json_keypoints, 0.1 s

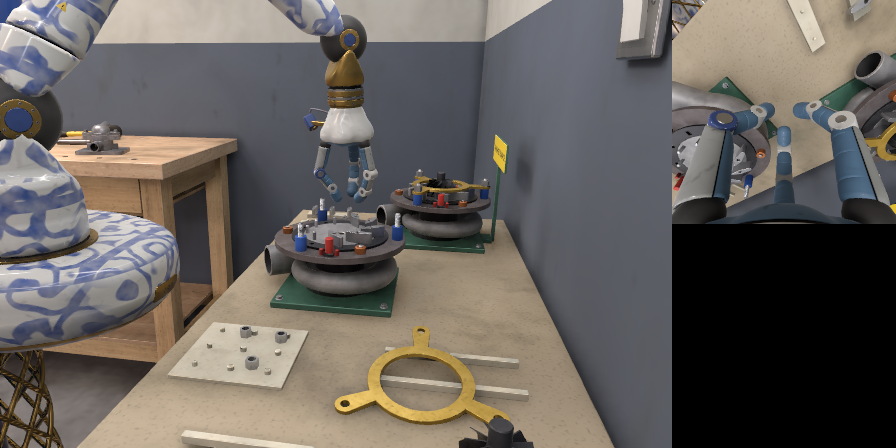R 446 292 118, 4 8 -100, 90 43 7, 26, tips 0 -21 147, 18 10 147, -18 11 147. Base. Camera 580 -574 317, -17 94 -28, 98 18 1
{"arm": {"points": [441.5, 282.6, 237.3, 425.1, 282.2, 116.2, 466.5, 302.0, 119.3], "thumb": [0.0, -21.0, 147.0], "index": [18.1, 10.2, 146.7], "middle": [-18.2, 10.8, 146.9]}, "base": [0.0, 0.0, 0.000]}

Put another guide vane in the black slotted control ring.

{"arm": {"points": [436.6, 321.6, 223.0, 424.2, 313.7, 101.8, 453.4, 348.7, 105.1], "thumb": [0.0, -21.3, 147.1], "index": [18.0, 10.2, 146.8], "middle": [-18.1, 10.7, 147.4]}, "base": [0.1, -0.1, 0.000]}
